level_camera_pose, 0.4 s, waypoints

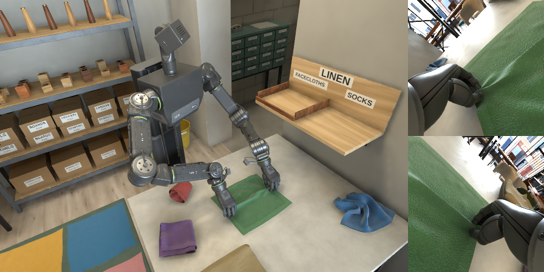R 44 894 673, 0 100 0, 55 0 -84, 5, tips 14 34 102, 18 51 104, 3 53 104, -11 49 102, -23 50 92. L 237 893 792, 0 100 -1, -53 1 85, 6, tips 13 -34 103, 18 -52 105, 3 -52 104, -11 -48 102, -23 -50 92. Base. Camera 907, -4 58 81, 100 8 0
R511723418500600500555500416005t500500500i500500500m500500500r500500500l500500500 L559723448500600499447501585006t500500500i500500500m500500500r500500500l500500500 B500500500

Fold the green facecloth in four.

R511712418505600493552491415000t500505499i499494499m500498500r500499500l500499500 L559712448504600493448508585000t501491497i500505499m500502500
